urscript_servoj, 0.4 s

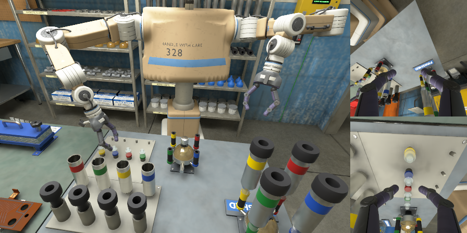R joints 76 66 -101 107 -53 1 -43, 330 -327 829, 6 34 -94, -99 17 0, 43, tips 0 -30 146, 0 30 147. L joints 109 57 -99 138 -72 -2 42, 343 249 1001, 27 -22 -94, 65 76 0, 54, tips 0 36 146, 0 -35 147. Torso joints 526. Base. Camera 950 -104 1357, -84 5 -54, 4 100 3
servoj([1.3269, 1.1562, -1.7711, 1.8693, -0.9163, 0.0089, -0.7528]) # right
rq_move(168) # right
set_thumb([0.000, -0.030, 0.146]) # right
set_index([0.000, 0.030, 0.147]) # right
servoj([1.9043, 0.9877, -1.7202, 2.4088, -1.2548, -0.0382, 0.7329]) # left
rq_move(146) # left
set_thumb([0.000, 0.036, 0.146]) # left
set_index([0.000, -0.035, 0.147]) # left
set_torso([0.526])
set_base([0.000, 0.000, 0.0000])

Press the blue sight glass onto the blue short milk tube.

servoj([1.2780, 1.1288, -1.7833, 1.8155, -0.8659, 0.0006, -0.7888]) # right
rq_move(189) # right
set_thumb([0.000, -0.025, 0.146]) # right
set_index([0.000, 0.024, 0.147]) # right
rq_move(145) # left
set_thumb([0.000, 0.036, 0.145]) # left
set_index([0.000, -0.036, 0.147]) # left
set_base([0.000, 0.000, 0.0001])
